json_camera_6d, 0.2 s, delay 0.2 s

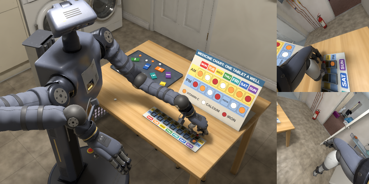R -88 232 1007, 0 74 67, 95 22 -24, 96, tips 15 -12 123, 21 106 124, 4 106 125, -13 107 122, -28 104 102. L 307 224 1544, 1 74 67, -96 -19 22, 1, tips 18 -34 106, 18 -58 107, 7 -44 67, -10 -42 60, -21 -40 55. Base. Camera 1236, 0 -74 -67
{"right": {"position": [-0.088, 0.232, 1.007], "rotation": [0.326, -0.633, 0.702, 0.945, 0.217, -0.243], "gripper": 0.096, "thumb": [0.015, -0.012, 0.123], "index": [0.021, 0.106, 0.124], "middle": [0.004, 0.106, 0.125], "ring": [-0.013, 0.107, 0.122], "little": [-0.028, 0.104, 0.102]}, "left": {"position": [0.307, 0.224, 1.544], "rotation": [-0.290, 0.644, -0.708, -0.957, -0.189, 0.220], "gripper": 0.001, "thumb": [0.018, -0.034, 0.106], "index": [0.018, -0.058, 0.107], "middle": [0.007, -0.044, 0.067], "ring": [-0.010, -0.042, 0.060], "little": [-0.021, -0.040, 0.055]}, "base": [0.000, 0.000, 0.000]}

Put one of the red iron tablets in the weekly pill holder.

{"right": {"position": [-0.088, 0.232, 1.007], "rotation": [0.326, -0.633, 0.702, 0.945, 0.217, -0.243], "gripper": 0.096, "thumb": [0.015, -0.012, 0.123], "index": [0.021, 0.106, 0.124], "middle": [0.004, 0.106, 0.125], "ring": [-0.013, 0.107, 0.122], "little": [-0.028, 0.104, 0.102]}, "left": {"position": [0.309, 0.235, 1.559], "rotation": [-0.290, 0.644, -0.708, -0.957, -0.190, 0.219], "gripper": 0.000, "thumb": [0.018, -0.036, 0.106], "index": [0.018, -0.056, 0.107], "middle": [0.007, -0.044, 0.067], "ring": [-0.010, -0.042, 0.060], "little": [-0.021, -0.040, 0.055]}, "base": [0.000, 0.000, 0.000]}
